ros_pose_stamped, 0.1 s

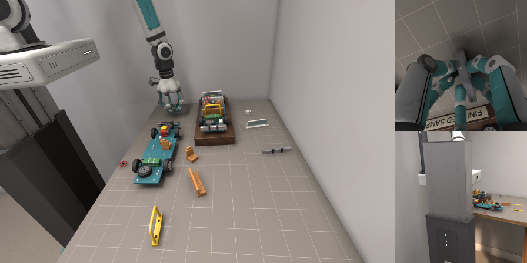R 411 227 37, 0 0 -100, 99 16 0, 31, tips 0 -22 146, 23 -6 146, 14 19 146, -15 19 145, -18 -6 145. Base. Camera 571 -560 406, -6 84 -55, 99 0 -11
pose: {position: {x: 0.4108, y: 0.2273, z: 0.0373}, orientation: {x: -0.646, y: -0.763, z: 0.000, w: 0.001}}
gripper: {position: 0.0306}
thumb: {thumb_x: 0.0000, thumb_y: -0.0224, thumb_z: 0.1463}
index: {index_x: 0.0226, index_y: -0.0060, index_z: 0.1460}
middle: {middle_x: 0.0141, middle_y: 0.0190, middle_z: 0.1457}
ring: {ring_x: -0.0147, ring_y: 0.0186, ring_z: 0.1454}
little: {little_x: -0.0179, little_y: -0.0060, little_z: 0.1446}
base: {forward: 0.0000, left: 0.0000, turn_left: 0.000}

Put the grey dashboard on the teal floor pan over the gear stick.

pose: {position: {x: 0.4102, y: 0.2217, z: 0.0593}, orientation: {x: -0.646, y: -0.763, z: 0.000, w: 0.001}}
gripper: {position: 0.0144}
thumb: {thumb_x: 0.0000, thumb_y: -0.0182, thumb_z: 0.1447}
index: {index_x: 0.0176, index_y: -0.0070, index_z: 0.1440}
middle: {middle_x: 0.0116, middle_y: 0.0152, middle_z: 0.1444}
ring: {ring_x: -0.0120, ring_y: 0.0160, ring_z: 0.1439}
little: {little_x: -0.0163, little_y: -0.0049, little_z: 0.1442}
